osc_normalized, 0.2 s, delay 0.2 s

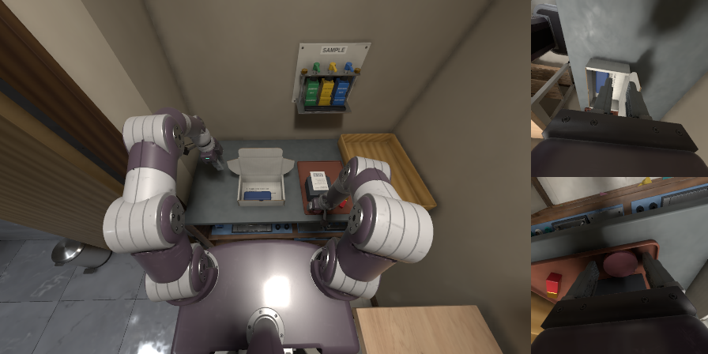R 371 -272 872, 23 0 -97, 2 100 0, 78. L 504 189 1074, 2 -20 -98, 100 -2 2, 26. Base. Camera 13 -2 1706, 55 -1 -83, -2 -100 0

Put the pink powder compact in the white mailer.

[0.001, -0.001, -0.003, 0.002, 0.003, -0.001, -0.49, 0.000, 0.000, 0.000, 0.000, 0.000, 0.000, 0.44, 0.000, 0.000, 0.000]
